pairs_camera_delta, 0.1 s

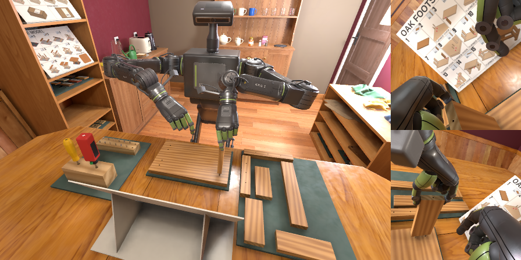R -38 -8 716, 29 73 61, 63 34 -70, 46, tips 13 5 122, 15 89 123, 6 44 74, -10 40 66, -21 39 59. L 104 42 703, 11 82 56, 23 -57 79, 36, tips 15 -13 125, 15 -82 125, 6 -45 63, -10 -43 56, -22 -42 51. Base. Camera 1397, 0 -83 -56

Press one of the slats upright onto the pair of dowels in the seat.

R: position x=+0 y=+0 z=+0 grip=-1 thumb thumb_x=+0 thumb_y=+0 thumb_z=+0 index index_x=+0 index_y=+0 index_z=+0 middle middle_x=+0 middle_y=-1 middle_z=+0 ring ring_x=+0 ring_y=+0 ring_z=+0 little little_x=+0 little_y=+0 little_z=+0 | L: position x=+0 y=+0 z=-1 grip=-15 thumb thumb_x=+1 thumb_y=-22 thumb_z=-3 index index_x=+2 index_y=+20 index_z=-3 middle middle_x=+0 middle_y=+0 middle_z=+0 ring ring_x=+0 ring_y=+0 ring_z=+0 little little_x=+1 little_y=+0 little_z=+1 | base forward=+0 left=+0 turn_left=+0.0
